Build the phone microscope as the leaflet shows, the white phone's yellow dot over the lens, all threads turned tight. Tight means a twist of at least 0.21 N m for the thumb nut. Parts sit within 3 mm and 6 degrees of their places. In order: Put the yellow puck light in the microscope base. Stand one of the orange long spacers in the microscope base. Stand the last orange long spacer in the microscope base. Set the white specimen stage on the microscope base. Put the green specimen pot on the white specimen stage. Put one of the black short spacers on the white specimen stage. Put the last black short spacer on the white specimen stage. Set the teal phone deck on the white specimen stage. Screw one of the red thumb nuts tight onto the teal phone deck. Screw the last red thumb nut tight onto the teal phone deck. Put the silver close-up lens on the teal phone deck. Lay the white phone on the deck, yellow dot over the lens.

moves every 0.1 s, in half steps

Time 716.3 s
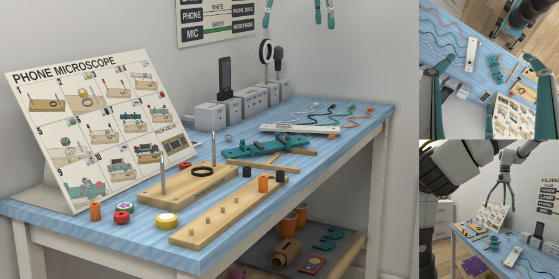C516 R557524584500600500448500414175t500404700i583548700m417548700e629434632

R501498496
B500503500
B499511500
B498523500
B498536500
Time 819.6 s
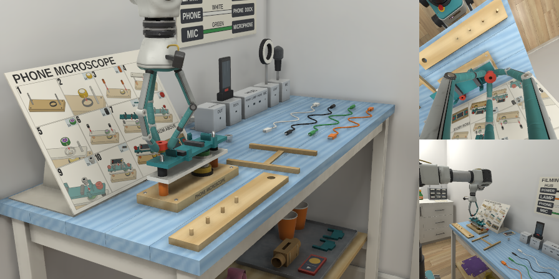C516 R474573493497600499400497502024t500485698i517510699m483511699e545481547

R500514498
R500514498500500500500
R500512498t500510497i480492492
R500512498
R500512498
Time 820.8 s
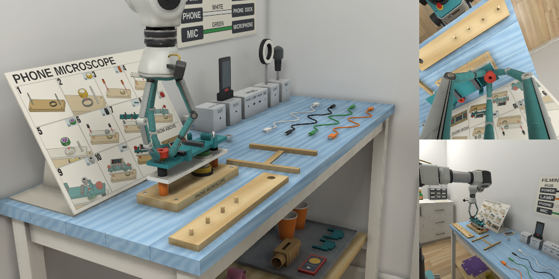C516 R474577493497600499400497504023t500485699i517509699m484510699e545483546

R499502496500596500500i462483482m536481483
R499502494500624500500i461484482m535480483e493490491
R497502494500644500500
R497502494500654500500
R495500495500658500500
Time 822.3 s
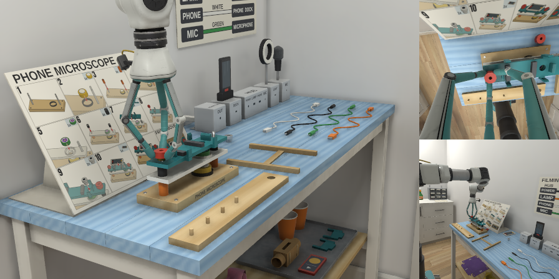C516 R473577493502600501597497526022t500486698i517509699m484510698e541477541

R502502502500660500500t500523492i461485482
R502502502500658500500
R504502501500658498500
R504502499500658498500e504482501
R506502499500658498500
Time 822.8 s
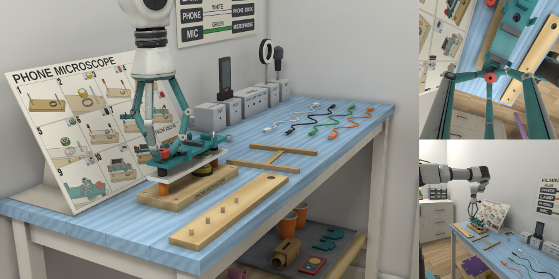C516 R473577493502600498571497430022t500486698i516510699m484510698e541475541

R506502499500658500500
R506502497500658500500
R506502497500658500500
R505502495500656500500
R503500495500640500500
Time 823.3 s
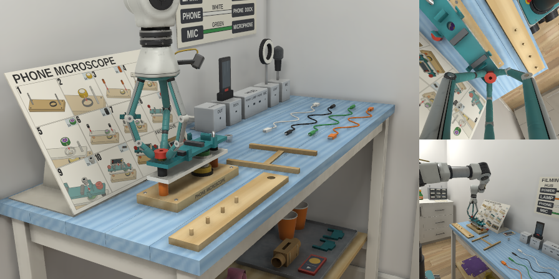C516 R474577494500600497476497403022t500486698i516510699m484510698e542470541

R503500493500616500500
R501502496500578500500
hold
R499502496
hold
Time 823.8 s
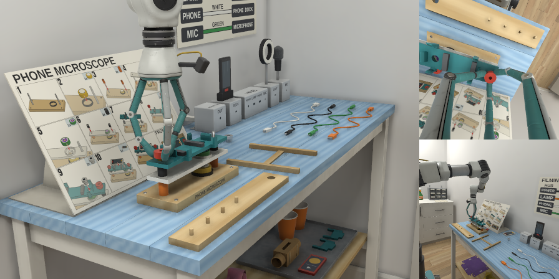C516 R474577494498600498430497428022t500486698i516510699m484510698e542467541

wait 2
Rt500518494i470488487m528485488
Rt500506498i489496497m510495497
Rt500499500i501500500m499500500
Rt500499500i501501500m499500500
Rt500499500i501501500m498501500
Rt500498500i501502500m498501500
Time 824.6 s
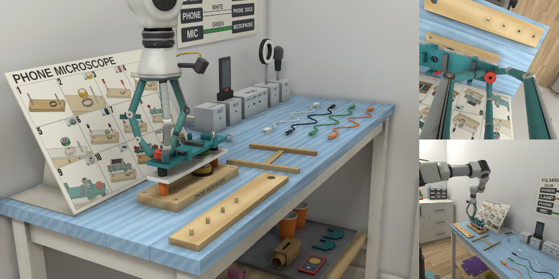C516 R474577494498600498430497429027t500483699i519510699m482511699e542467540

Rt500496500i502502500m497502500
Rm498501500
Rt500496500i500501500m500501500
Ri499500500m501500500
R502498498500496500500
R502494500500474500500t500496501
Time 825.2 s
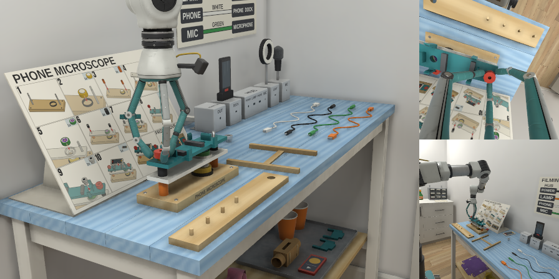C516 R474577493498600498431497428031t500481698i520512699m480512699e542467540

R500488500500446500500
R498486500500410500500t500495501
R498486500500380500500
R496490501500360500500t500496501
R496494499500352498500
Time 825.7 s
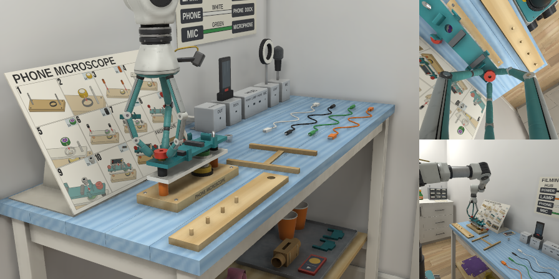C516 R473576493500600497490497401034t500477699i520512699m481512699e543470542

R495496497502348498500e491526493
R497496494502346500500i501500500m499500500
R497496494500346500500
R499498494500346500500t500499500m498500500
R497498494500348498500m499500501
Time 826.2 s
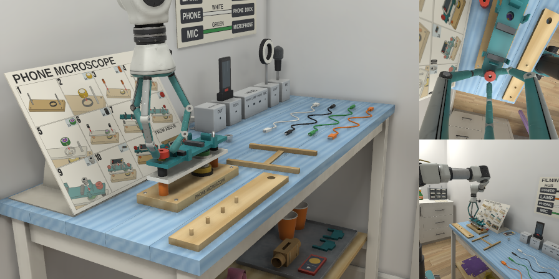C516 R473575493503600499579497439036t500476699i521512699m479512699e541475541

R499498492500346498500e490514489
R499496492500346498500e493510491
R501496492500346498500e495510495
R501496494500348500500e498508498
R503498493498348498500
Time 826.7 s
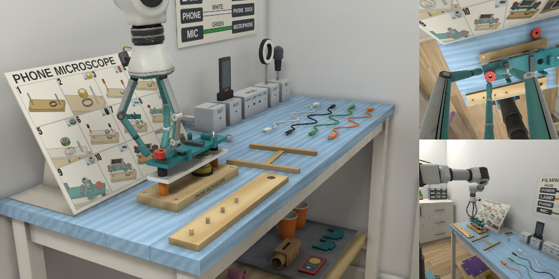C516 R473575492504600503594496535036t500475699i521512699m479512700e540477540

R503496495498346498500
R503498495500346498500
R503498495498346498500
R503498495498346498500
R506498497498348498500
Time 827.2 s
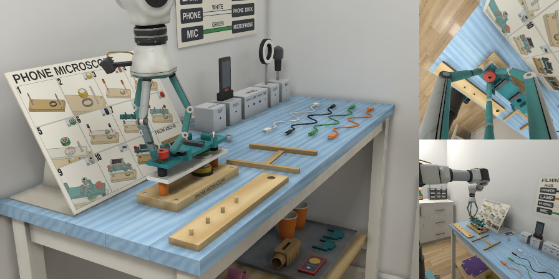C516 R473575492502600504519496598036t500475699i521512699m479512700e541479541

R504496497498348498500e505506509
R504496499498348498500
R504496499498346498500
R504496501498346498500
R502498502498346498500
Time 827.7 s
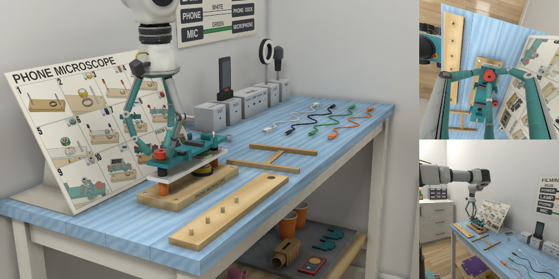C516 R474575492499600503427498568036t500475699i521512699m479512700e542480543

R500500500497346496500
R500504500497350496500
R500506502497366496500e500514502
R500508502498388498500t500501501i499499501m503498500
R500506500500426500500t500504501i497498501m505497500
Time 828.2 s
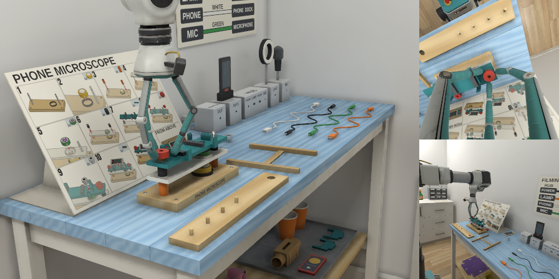C516 R474576493500600500401500485034t500476700i521512700m480512700e543483545

R502504498500458500500t500504500i496498500
Rt500506500i495497500m505497500
Rt500506500i495497500m505497500
Rt500501499i499499499m502499499
Rt500510496i486492494m515491494
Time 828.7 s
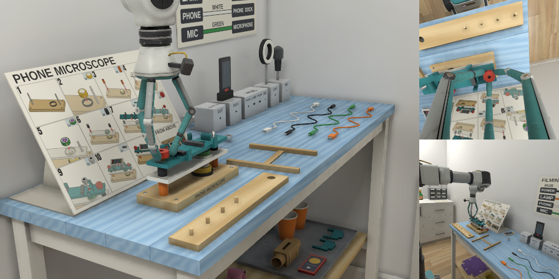C516 R474576493500600500404500473027t500480700i517510700m483510700e543483545

Rt500521491i473484487m528483486
Rt500528488i464479482m537479481
Rt500527489
Ri466480483m536478482
R500496498
Rt500526490
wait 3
R500496498500526500500
R500496498500556500500
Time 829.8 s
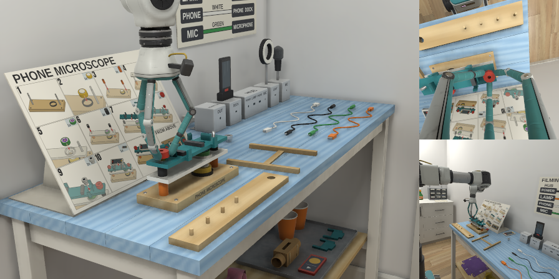C516 R474577493500600500404500473023t500483698i515509699m485510699e543483545

R500496498500594500500t500523492i469483486m531479484
R499496496500622500500t500517495i474488490m524482489
R499496496500640500500m523482489
R502498498500650500500t500518494
R502498498500652500500i475488490e497488496
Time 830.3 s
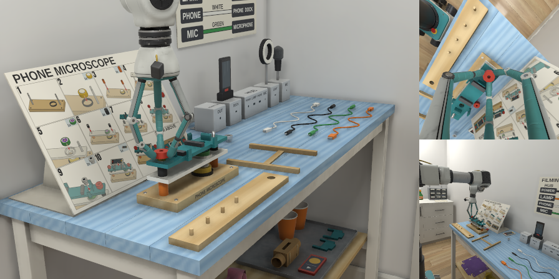C516 R473577493500600500412500548023t500481699i515509699m485509699e543483545

R502498498500654500500
R502498498500654500500t500520493i473487489m526482488
R502498498500654500500t500522492i472486488m528481486
R502498498500654500500
R500498498500654500500t500523492i470485487m530480485
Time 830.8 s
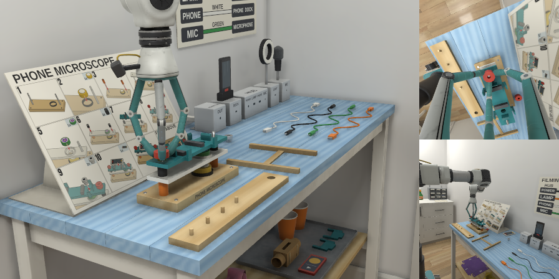C516 R474577493500600500495500600023t500482698i515509699m485509699e543481544

R500498498500654500500
R500496498500654500500e497488496
R500496498500654500500
R500498498500654500500
R500498498500654500500t500526491i467483485m533477483
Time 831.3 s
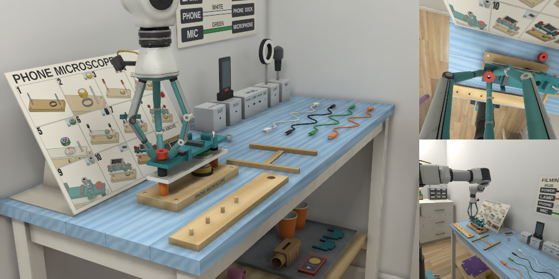C516 R474577493500600500583500556023t500482698i515509699m485509699e543478543

R500498498500654500500t500527490i466482484m535476482
R500498498502654500500e497484492
R500498498502656500500
R500498498502656500500
R500498498500654500500
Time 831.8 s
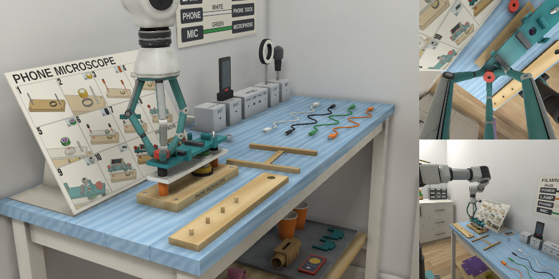C516 R474577493500600500591500459023t500482698i515509699m485509699e542475542

R502498498500654500500e499482494
R500498498500654500500
R500498498500654500500
R500498498500654500500
R502498498500654500500
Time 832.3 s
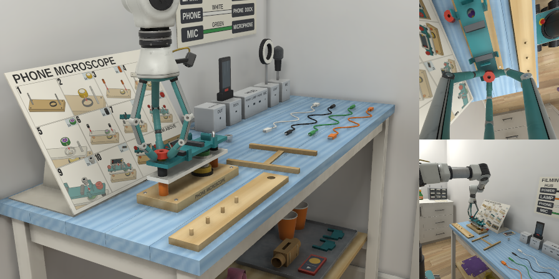C516 R474577493500600500512500401022t500482698i515509699m485509699e542472541

R502498498500652500500
R502498498500636500500
R502496498500612500500
R500498498500576500500
hold
